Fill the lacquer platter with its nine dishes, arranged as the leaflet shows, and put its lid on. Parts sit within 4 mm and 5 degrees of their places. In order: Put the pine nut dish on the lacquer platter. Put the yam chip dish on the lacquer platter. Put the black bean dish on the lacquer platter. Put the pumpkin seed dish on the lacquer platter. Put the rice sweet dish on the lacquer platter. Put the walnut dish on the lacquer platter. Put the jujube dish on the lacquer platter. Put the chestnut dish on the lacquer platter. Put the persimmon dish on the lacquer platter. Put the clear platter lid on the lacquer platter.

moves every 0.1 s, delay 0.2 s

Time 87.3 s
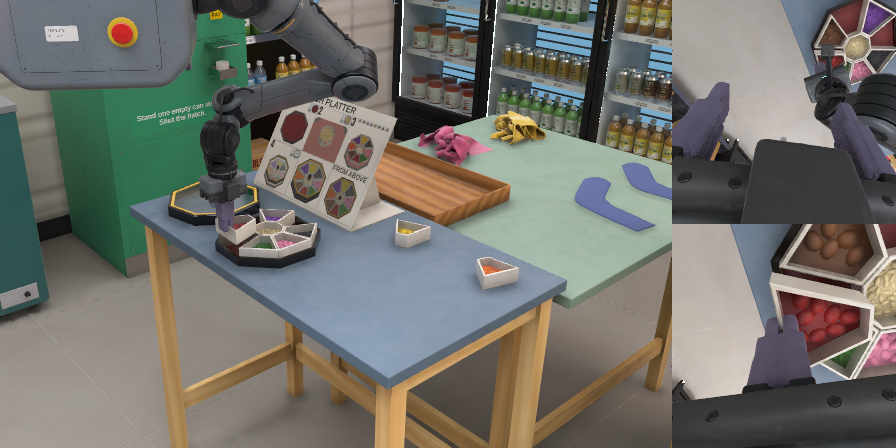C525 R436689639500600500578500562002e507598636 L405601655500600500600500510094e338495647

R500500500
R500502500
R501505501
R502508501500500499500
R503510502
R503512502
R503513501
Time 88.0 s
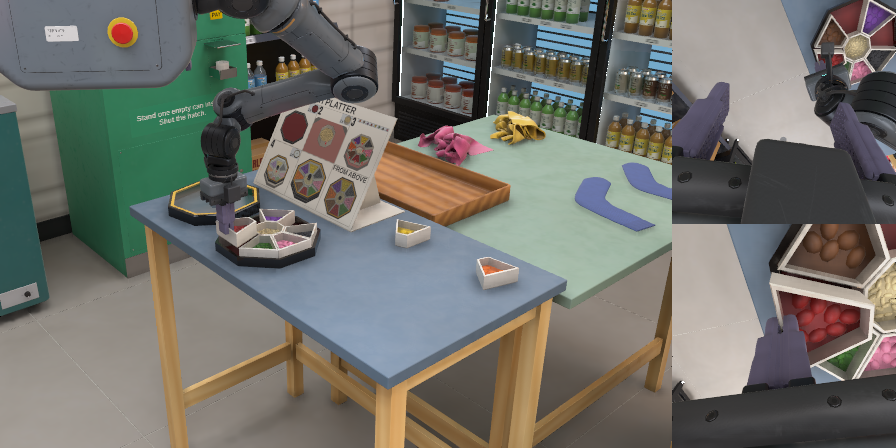C525 R436691639500600500578500562002e507599635 L405601655500600500600500510094e338495647

R501512500
R500510500
R500508500
R500506500
R500503500
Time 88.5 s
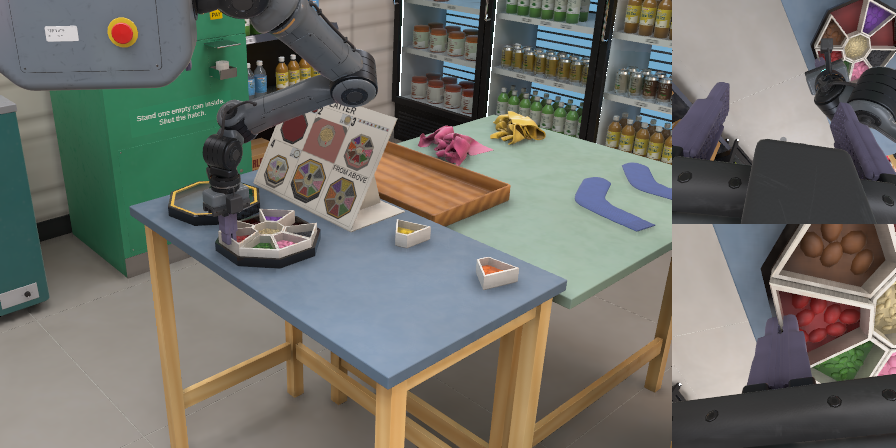C525 R437697639501600500578500562002e507600634 L405601655500600500600500510094e338495647

hold
hold
R500501500500500500520
hold
hold
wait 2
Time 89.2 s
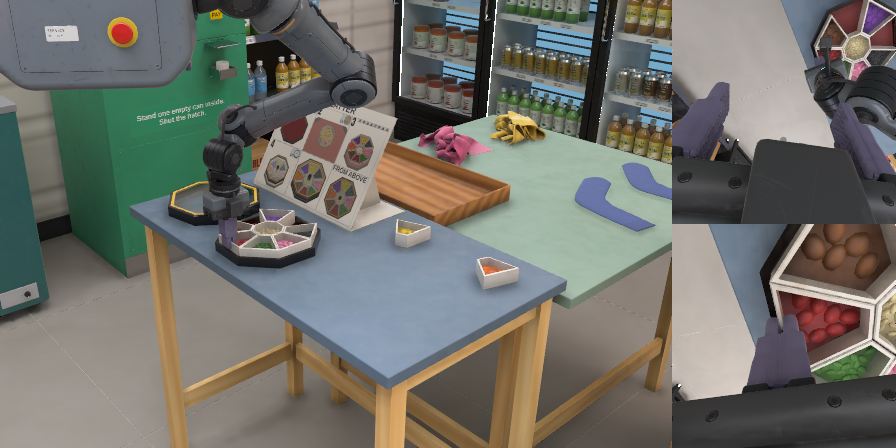C525 R437699639500600500578500562002e506601634 L405601655500600500600500510094e338495647

hold
R500497500
R501492500500501500500
R503483501500503500500
R507476502500505500500
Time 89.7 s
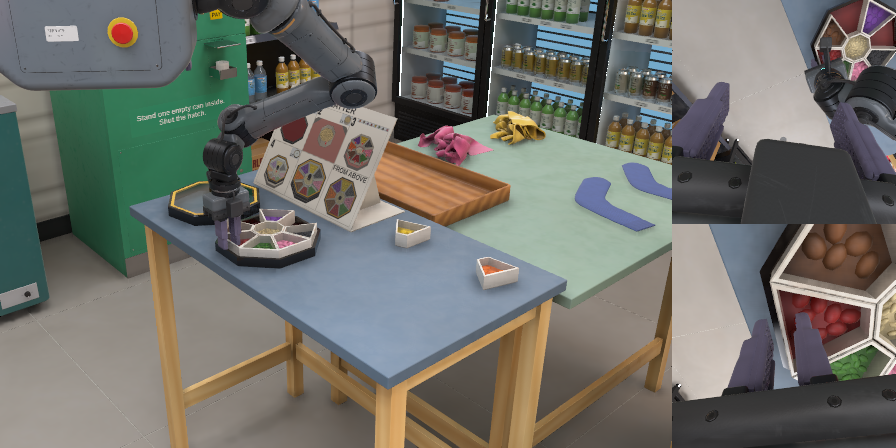C525 R437699639500600500578500562022e506601634 L405601655500600500600500510094e338495647

R519475506500513500500
R532479508500523500500
R543488510500531500500
R548495512500535500500
R551499513500537500500
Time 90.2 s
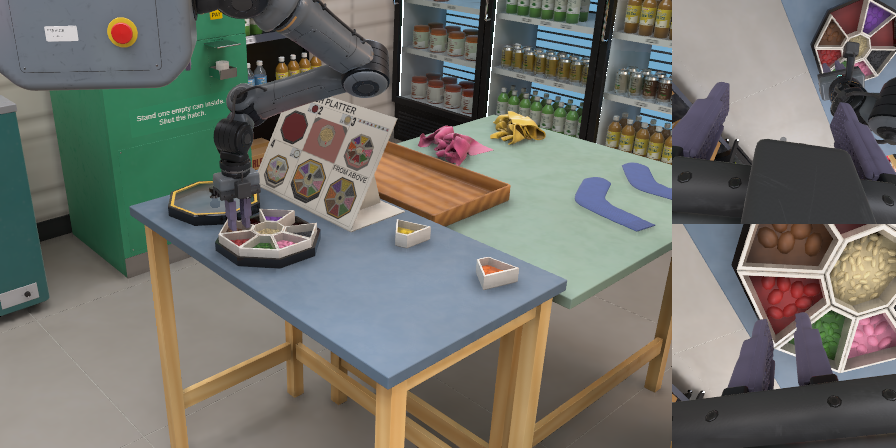C525 R445688642500600500590499544022e515593632 L405601655500600500600500510094e338495647

R552500514500537500500
R552500514500537501500
R552500514500537501500
R552500513500537500500
R552500513500538500500
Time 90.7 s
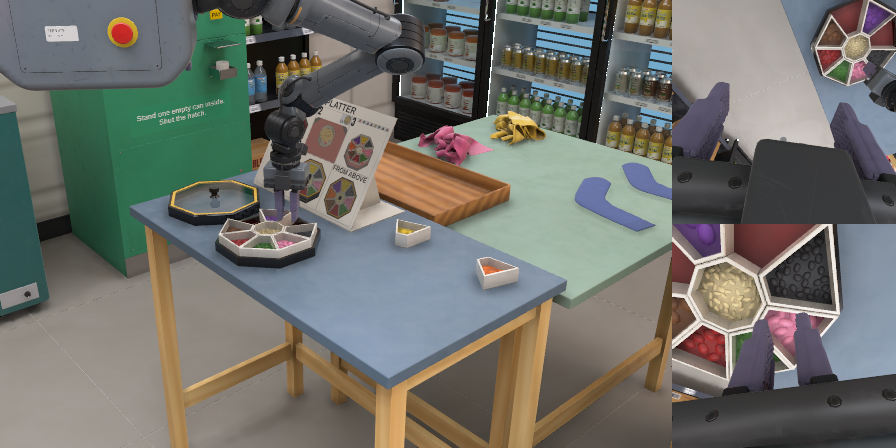C525 R476686650500600500595500468022e532576618 L405601655500600500600500510094e338495647

R552500513500537500500
R552499514500537500500
R551500513500537500500
R551500513500537499500
R551500513500537499500
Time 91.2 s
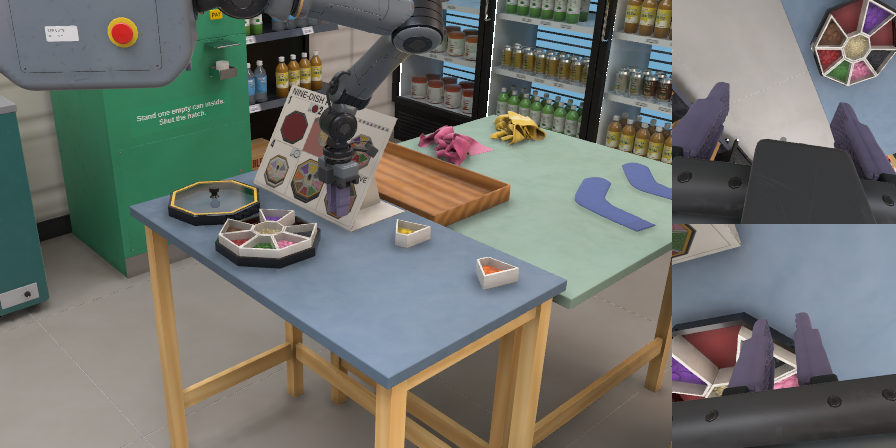C525 R505686657500600500549500413022e537566612 L405601655500600500600500510094e338495647

R551500513500537500500
R551501513501537500500
R549502512500535500500
R540504511500529500500
R530505508500522499500
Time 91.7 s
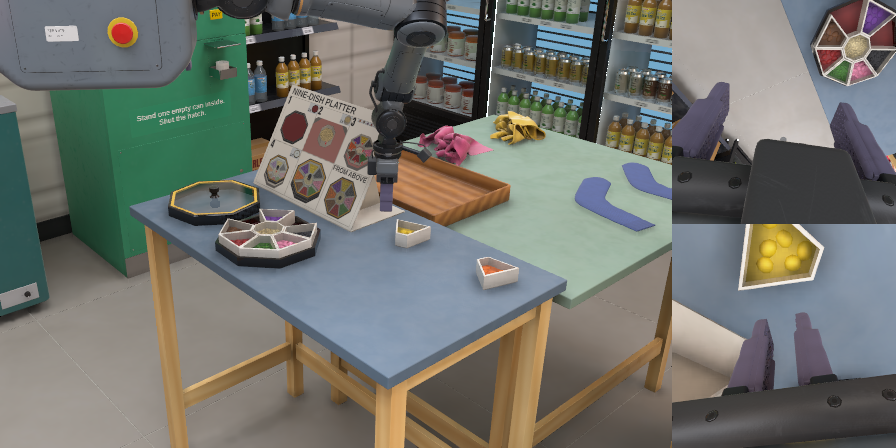C525 R531686664500600500486500401022e537565611 L405601655500600500600500510094e338495647

R518505504500513499500
R507503502500505500500
R502501501
hold
hold
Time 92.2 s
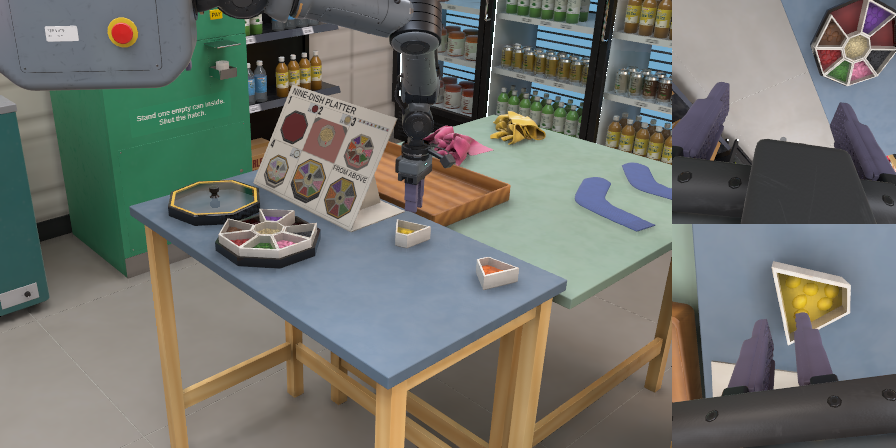C525 R545688668500600500452500412022e536569614 L405601655500600500600500510094e338495647

hold
R500502499
R501506499e498500503
R500513500
R500519501
R500523499
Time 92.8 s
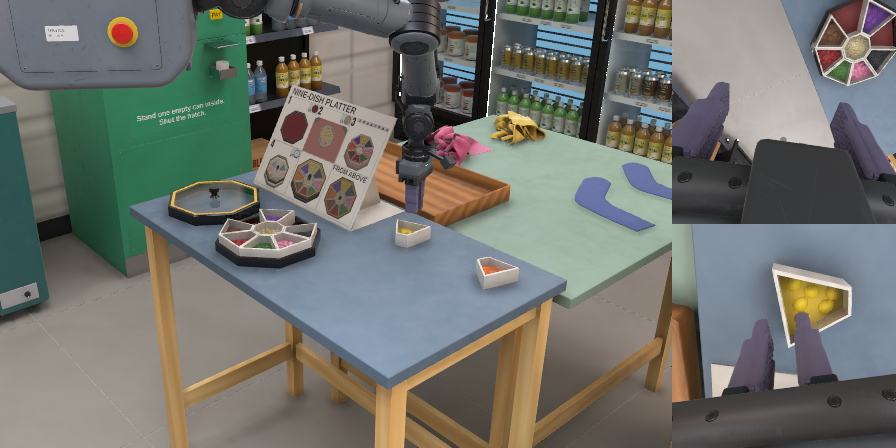C525 R546690668500600500452500412022e535571615 L405601655500600500600500510094e339495648

R500522500501501500478
R500515501
R500507500500500499500
R500502500
hold
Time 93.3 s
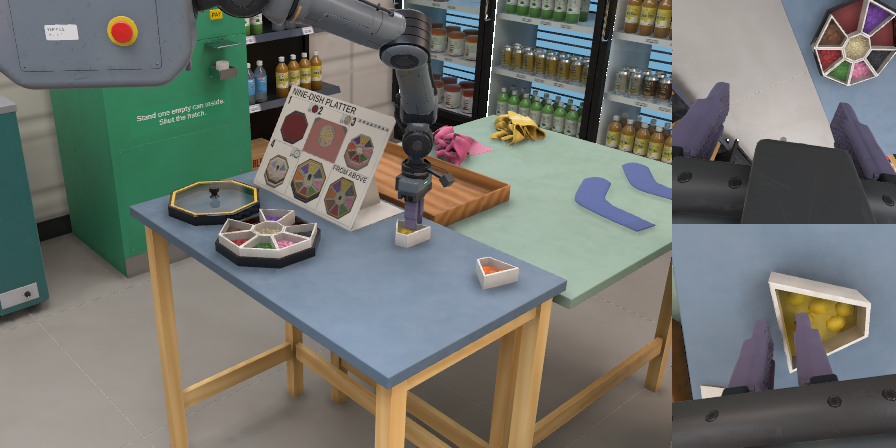C525 R545701668500600500452500412020e531578618 L405601655500600500600500510094e339495648

hold
R500497500
R500493500
R500482500
R498473500
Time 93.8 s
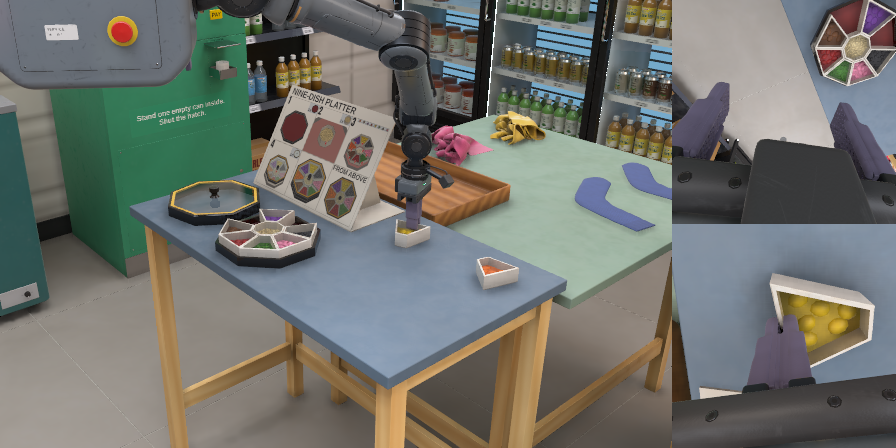C525 R545700668501600500452500412002e532577617 L405601655500600500600500510094e338495648

R489471498500502501500
R477475494500504501500
R462485493500506500500
R449494493500509500500
R442498496500510501500
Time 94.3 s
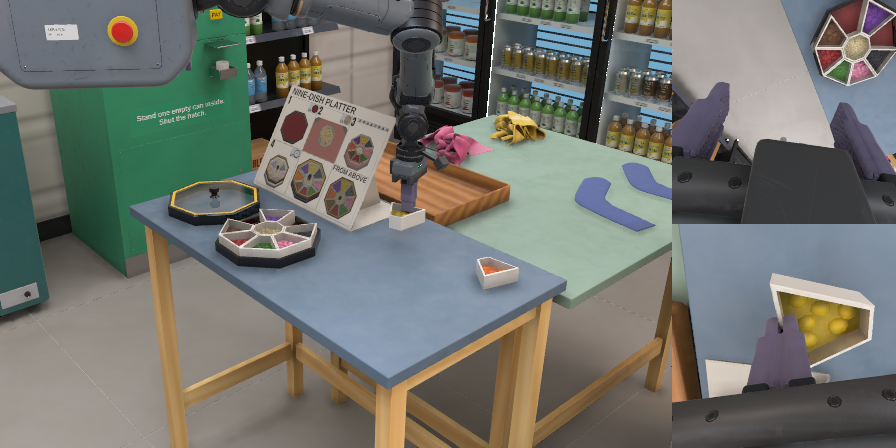C525 R540688666500600500449501414002e537567613 L405601655500600500600500510094e338495648

R442499499499510501500
R442500504499510500500
R441501509500510500500
R442501513500511500500e485525520
R445501516500510500500
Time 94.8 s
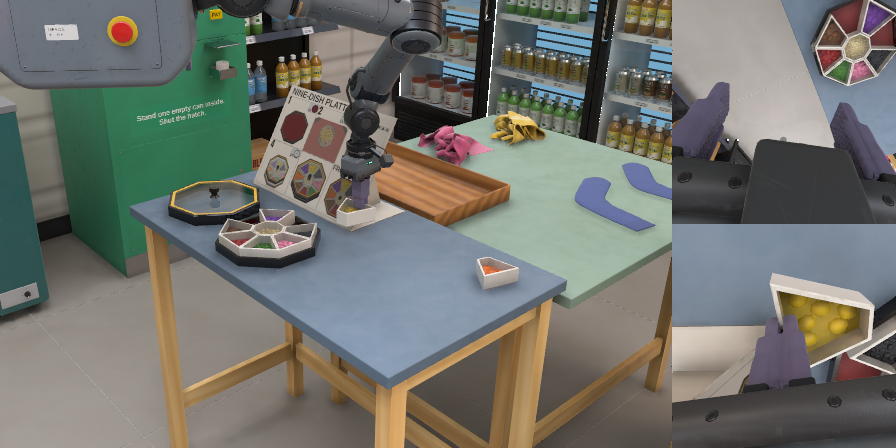C525 R510686665501600500434500425002e535570614 L405601655500600500600500510094e339495648

R454503517500508501500
R466505514500506501500
R481504509500504500500
R492502504
R498501501
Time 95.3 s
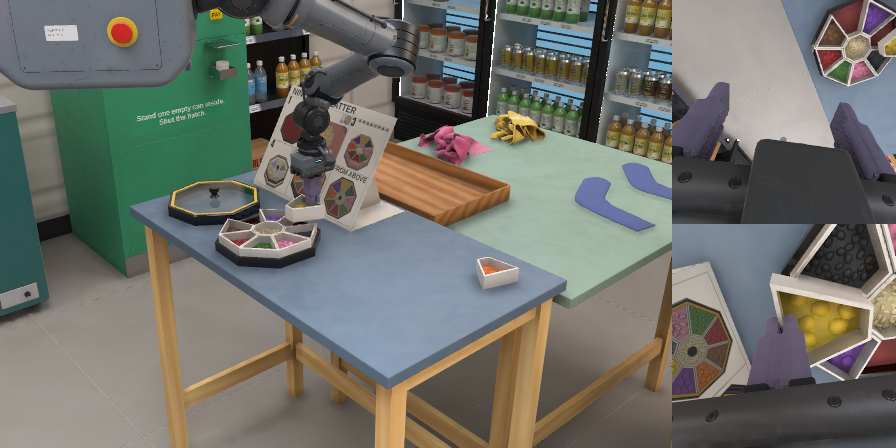C525 R481688673500600500422500437002e525585625 L405601655500600500600500510094e338495647

hold
hold
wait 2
R500502499
R500505499
R498508498
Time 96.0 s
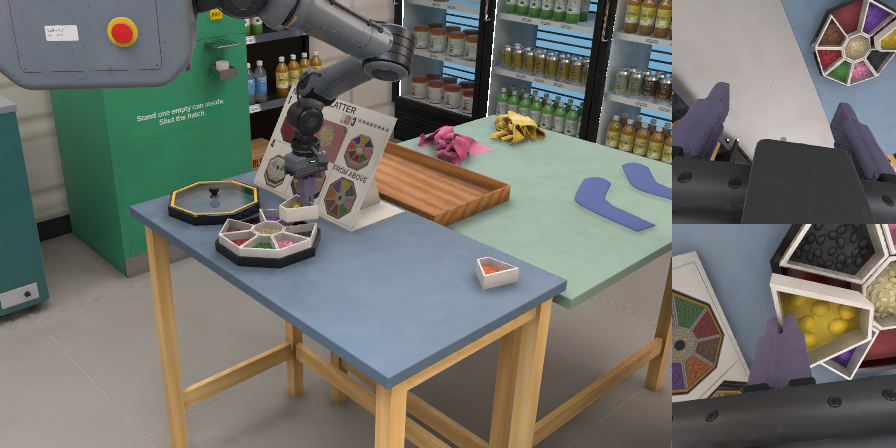C525 R480688674500600500422500438002e524585625 L405601655500600500600500510094e338495647

R497510498
R498512498
R499513499
R499512500
R500510500
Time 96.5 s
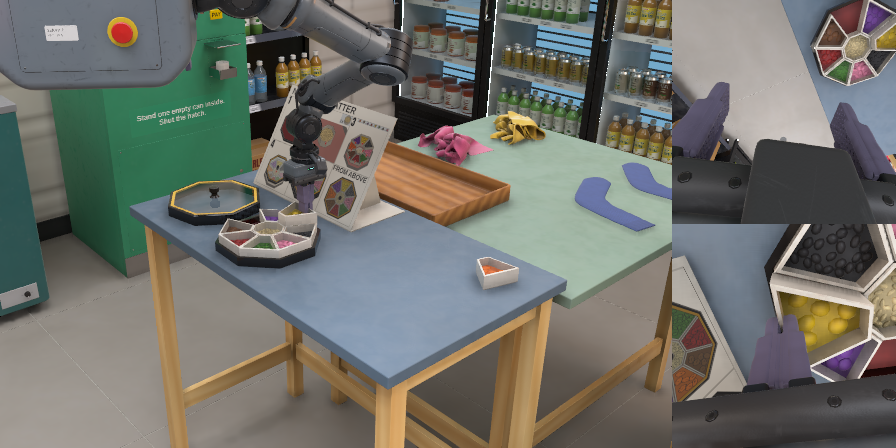C525 R480693673500600500422500438002e523587625 L405601655500600500600500510094e338495647

R500509500
R500506500
hold
R500500501
hold
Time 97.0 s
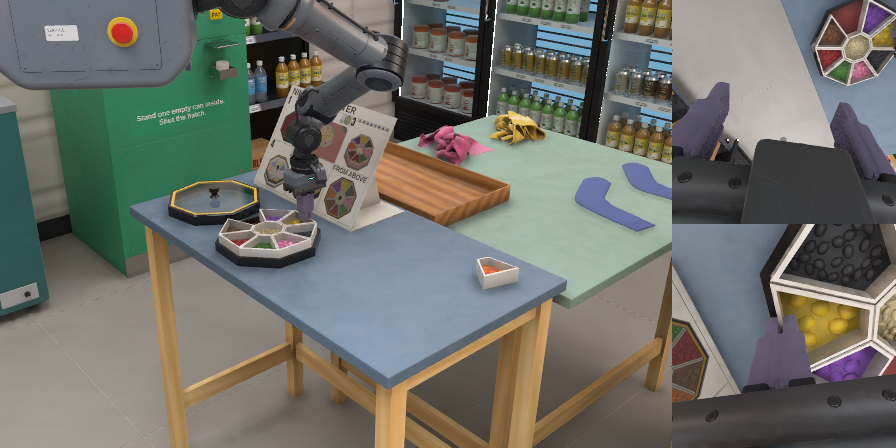C525 R479699673500600500422500438002e521590625 L405601655500600500600500510094e338495647

R500500500
hold
R500500500500500500520
R500501500
hold
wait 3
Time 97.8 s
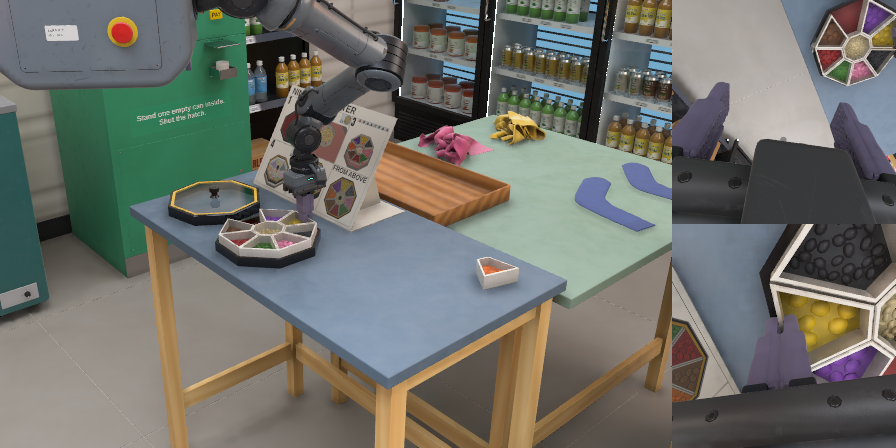C525 R479699673500600500422500438017e521590625 L405601655500600500600500510094e338495647

hold
R500497500
R501492500500501500500
R504482498500502500500
R508475495500504500500
R520476488500509500500
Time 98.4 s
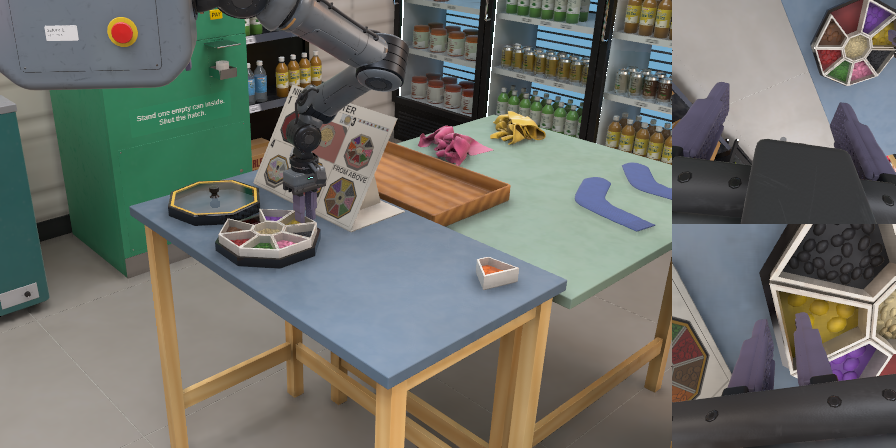C525 R480697673500600500421500439022e523588625 L405601655500600500600500510094e338495647

R532481479499515500500
R543488473500521500500
R548496469500524501500
R550499468500524501500
R551500468500524500500
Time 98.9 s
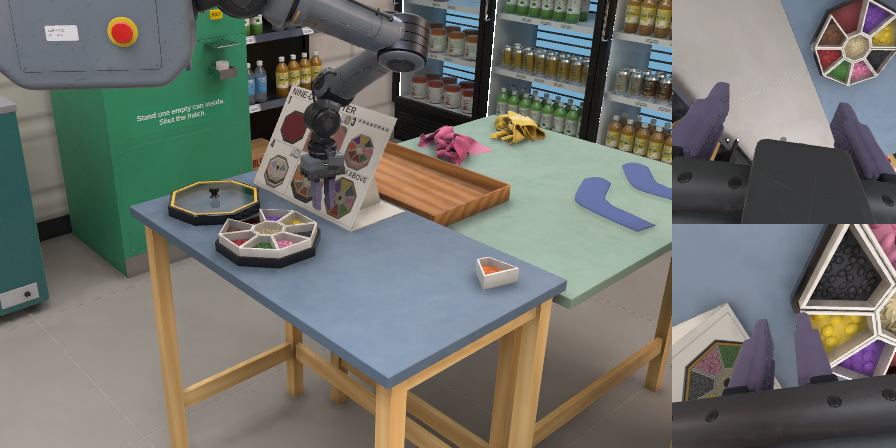C525 R493687665501600500409501458022e532577616 L405601655500600500600500510094e338495647

R551500468500524500500
R551500468500525500500
R551500468500525500500
R550500468500524500500
R550500468500524500500
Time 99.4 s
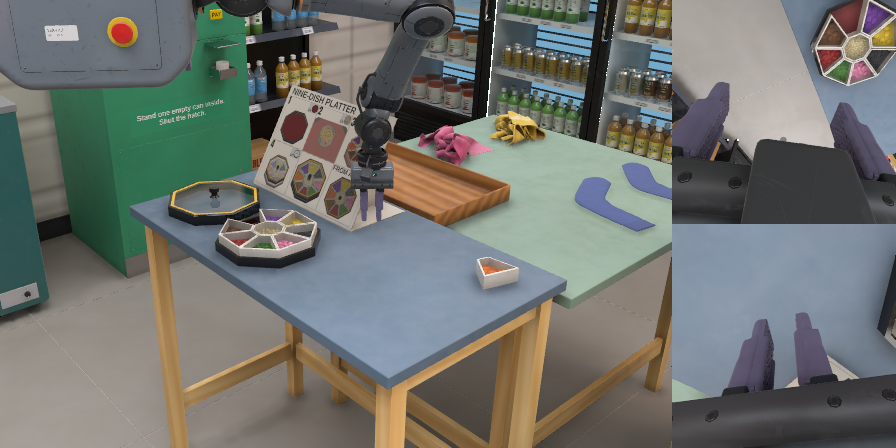C525 R522686647501600500400501505022e540557605 L405601655500600500600500510094e338495647

R551500468500524500500
R551500468500524500500
R551499468501525500500
R550500468501525500500
R551500468500524500500
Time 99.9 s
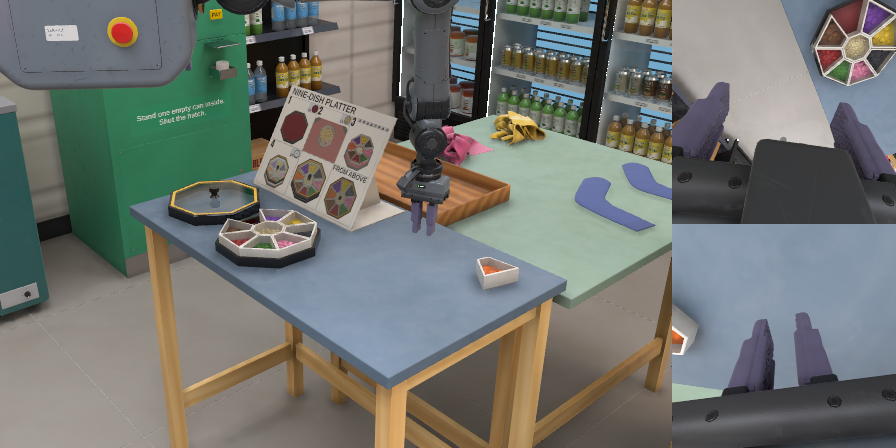C525 R553686627500600500416500554022e541546602 L405601655500600500600500510094e338495647

R550501468500524500500
R548502469500523500500
R540504474500519500500
R530506481500515500500
R517505489500509499500
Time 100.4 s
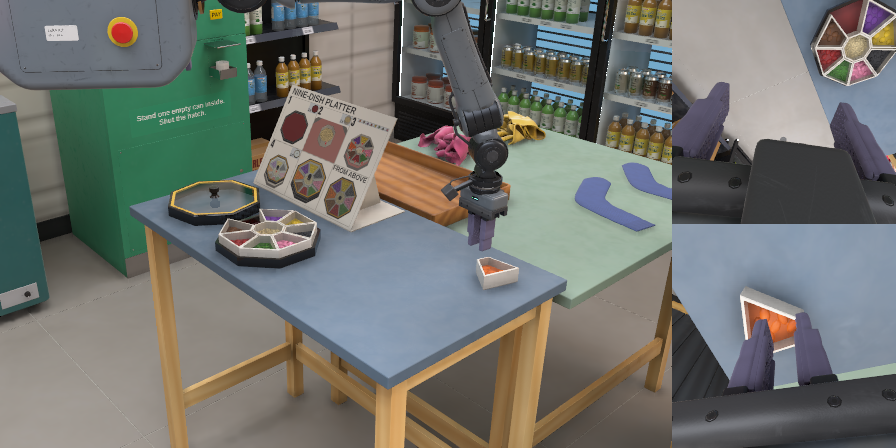C525 R578687611500600500445500584022e542550601 L405601655500600500600500510094e338495647

R507503495500503499500
hold
hold
hold
R500502501
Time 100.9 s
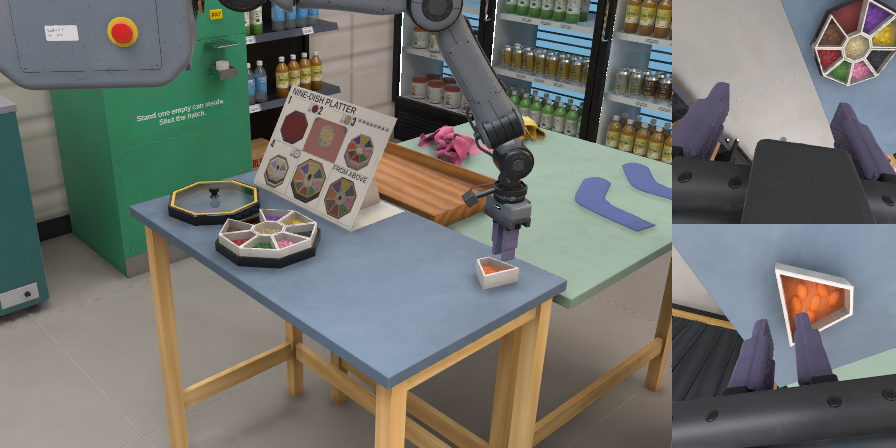C525 R587689606500600500458500591022e541556599 L405601655500600500600500510094e338495647

R501506501500501500500
R500513501
R500520500
R500523500
R500521500500500500478
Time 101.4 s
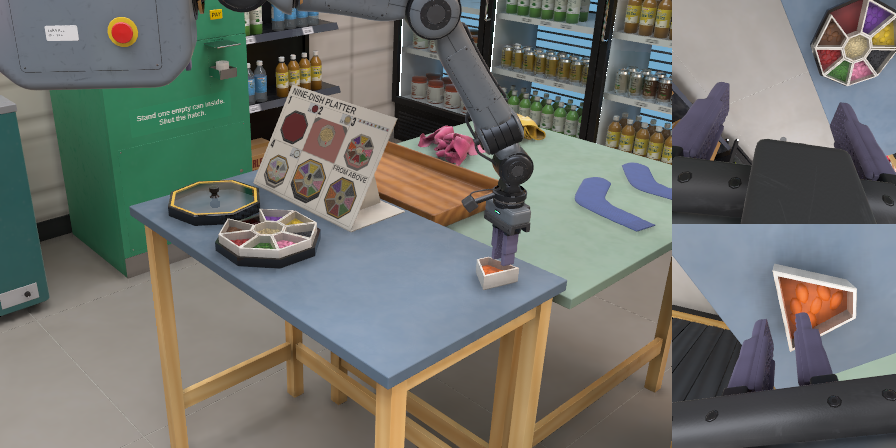C525 R587694606500600500459500591022e540562599 L405601655500600500600500510094e338495647

R500515500
R500508500
hold
hold
hold
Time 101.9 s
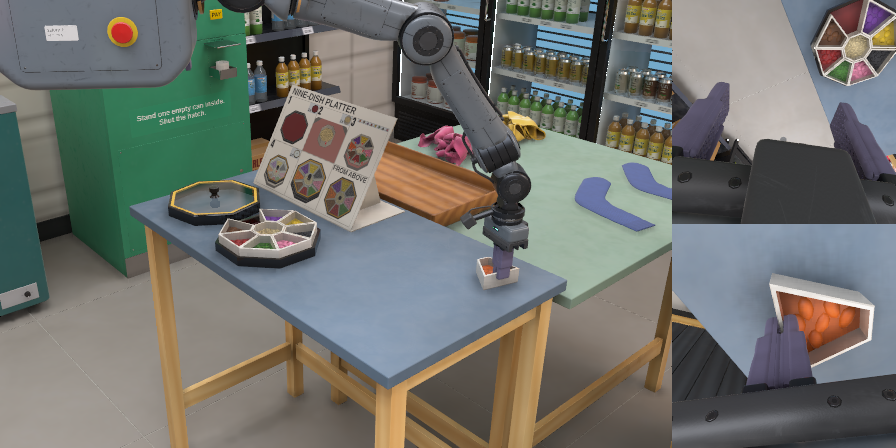C525 R587701606500600500459500591003e538570598 L405601655500600500600500510094e338495647

R500497501
R500492501
R500482500500499500500
R498473501500498500500
R490471505500493500500
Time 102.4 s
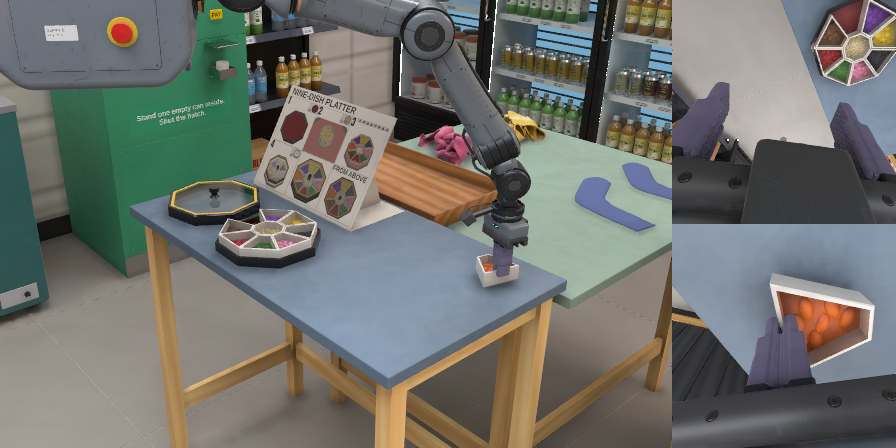C525 R587698606500600500459500591002e539568599 L405601655500600500600500510094e338495647

R479475511500486501500
R464485518500477501500
R454493523500469500500
R447498526500465500500
R446500527500465500500
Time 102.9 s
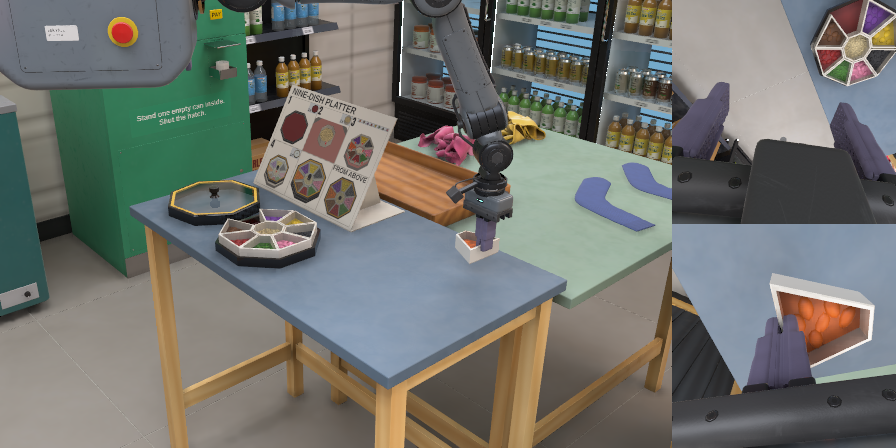C525 R572686614501600500430500571002e542547601 L405601655500600500600500510094e338495647

R446500528500465501500
R446500528500464501500
R446500527500463500500
R445500527500464500500
R445500528500464500500
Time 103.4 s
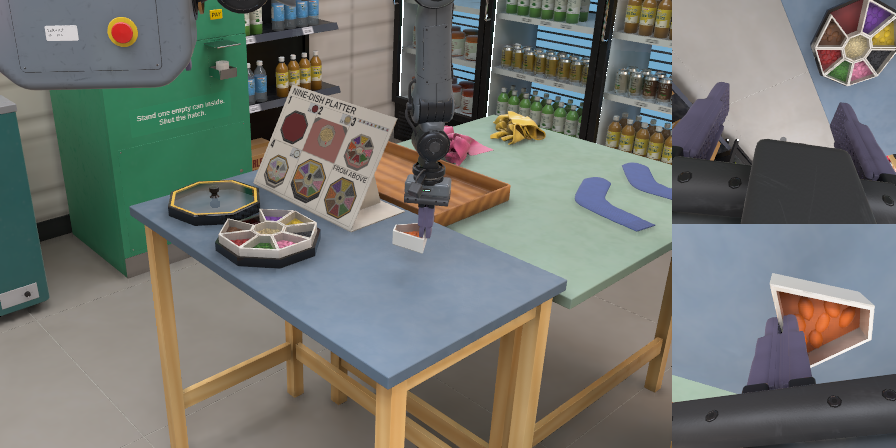C525 R545686627500600500401500516002e541545602 L405601655500600500600500510094e338495647

R446500528500464500500
R446500527499464500500
R445500527500464500500
R445500528500464500500e492534514
R446500528500464500500
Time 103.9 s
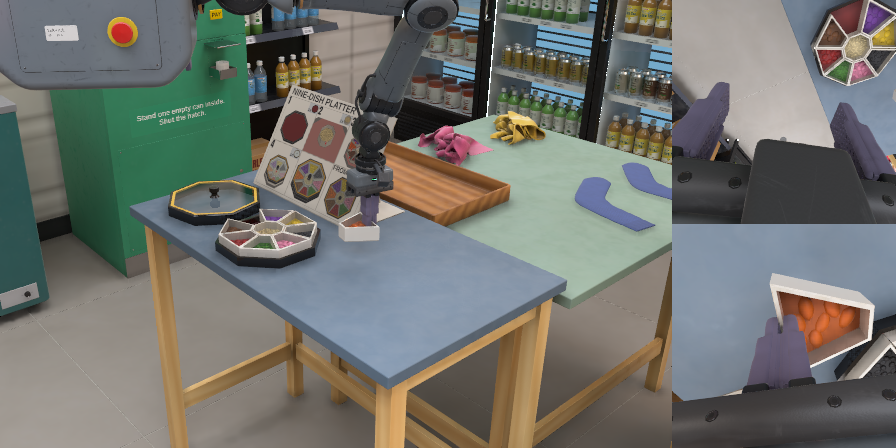C525 R514686642500600500414500449002e541556604 L405601655500600500600500510094e339495647

R445500529500464500500
R445501526499465500500
R445500527500464500500
R446499528500464500500
R446500528500464500500
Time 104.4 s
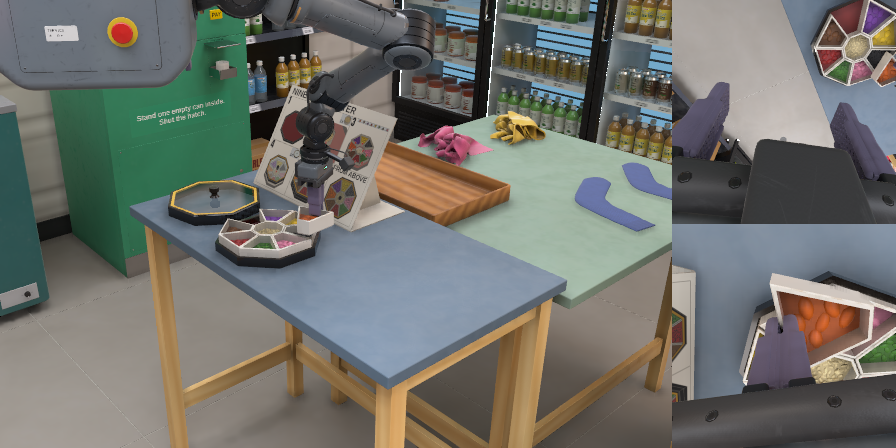C525 R480686659500600500475500403002e530581617 L405601655500600500600500510094e338495647

R445500528500464500500
R446501527500465500500
R448501526500466500500
R456503522500471500500
R467504517500478500500
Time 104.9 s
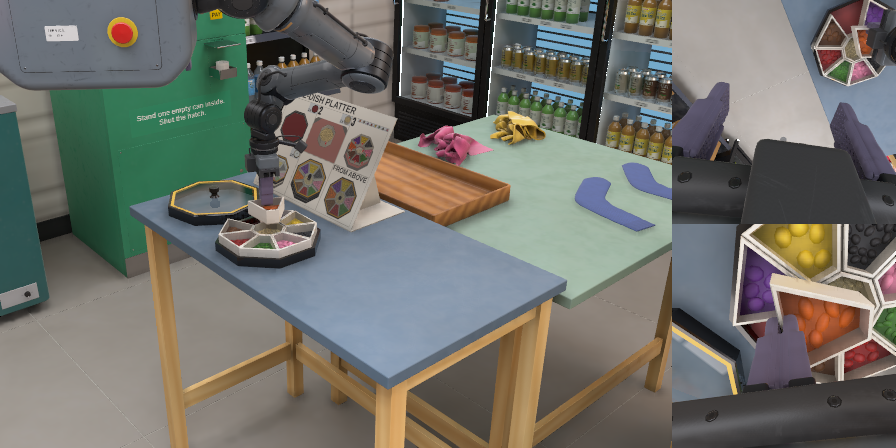C525 R450687674500600500542500409002e509595637 L405601655500600500600500510094e339495647

R481504509500487500500
R492502503500494500500
R498501501
hold
hold
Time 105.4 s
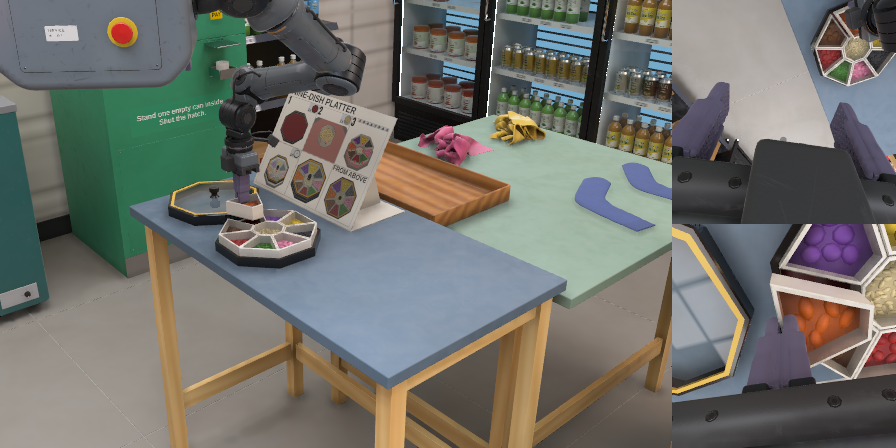C525 R440688679500600500562500421002e500598643 L405601655500600500600500510094e338495647

hold
R501501499
R500502499
R501505498
R501508497
R502510497
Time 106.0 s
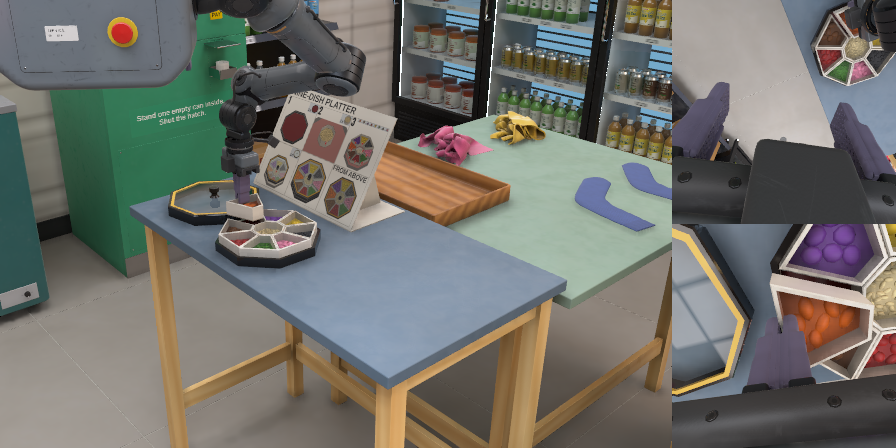C525 R441689679500600500562500421002e500598643 L405601655500600500600500510094e338495647

R502511497
R501512499501500500500
R501512500
R500511500
R500509500
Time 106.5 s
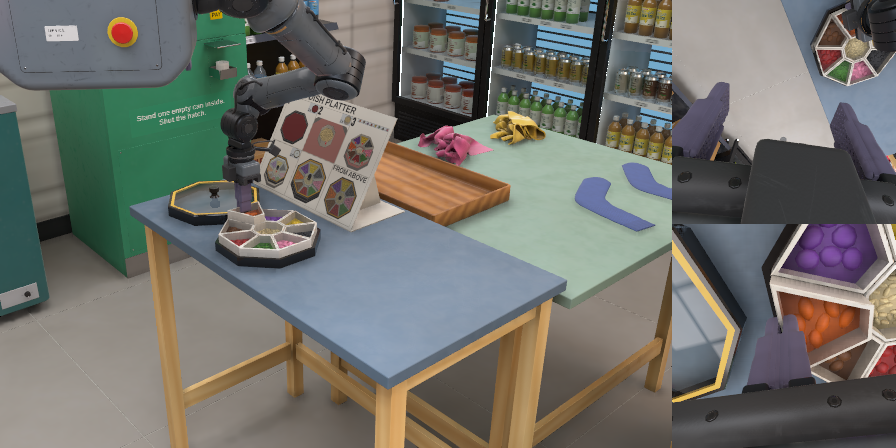C525 R441695678500600500562500421002e500599641 L405601655500600500600500510094e338495647

R500505500
R500502500
R500501500
hold
hold
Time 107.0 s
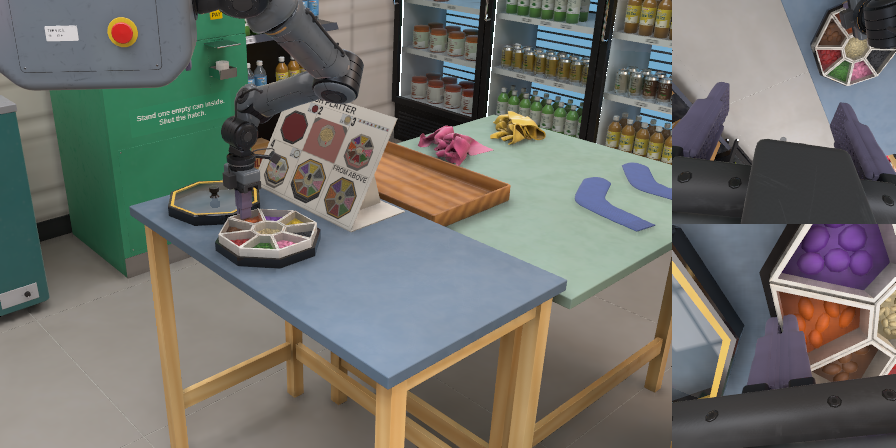C525 R441699678500600500562500421002e499601641 L405601655500600500600500510094e338495647

hold
R500500500500500500520
R500501500
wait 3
R500500500
R500496500
R500491501500499500500e502494504
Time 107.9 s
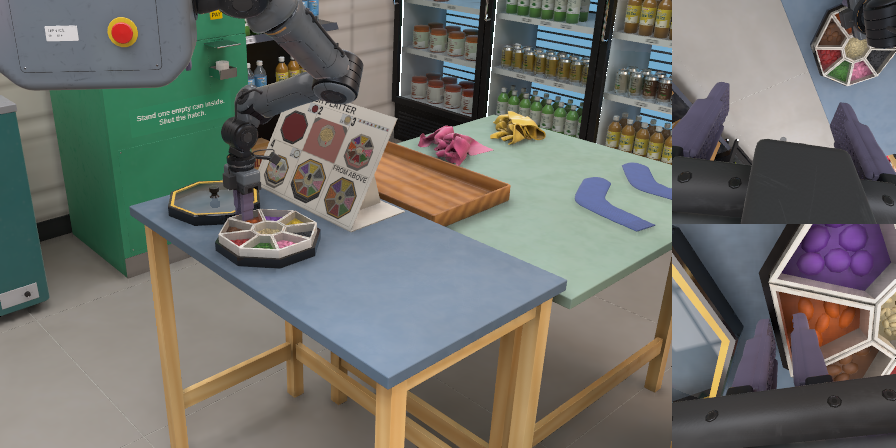C525 R441699678500600500562500421022e499601641 L405601655500600500600500510094e338495647

R499482503500497500500
R496474507500494500523
R488471518500486500500
R480473530499477500500e480484530
R474482540499469499500e468480537
